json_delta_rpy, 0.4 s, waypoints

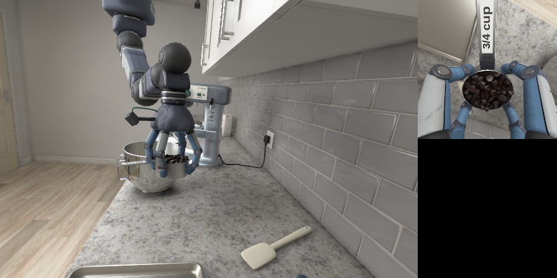R 508 227 208, 6 3 -100, -93 36 -5, 71, tips 0 -43 146, 44 0 146, 0 44 146, -43 1 146. Base. Camera 1001 248 396, -97 12 -22, 11 99 9

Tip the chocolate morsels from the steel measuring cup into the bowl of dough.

{"arm": {"position": {"x": -1.0, "y": -0.3, "z": 0.1}, "grip": 0.38, "thumb": {"thumb_x": 0.0, "thumb_y": 16.1, "thumb_z": -4.8}, "index": {"index_x": -23.3, "index_y": -0.2, "index_z": -6.7}, "middle": {"middle_x": 0.1, "middle_y": -24.1, "middle_z": -6.2}, "ring": {"ring_x": 23.1, "ring_y": -0.3, "ring_z": -6.0}}, "base": {"forward": -95.1, "left": -21.3, "turn_left": 0.0}}
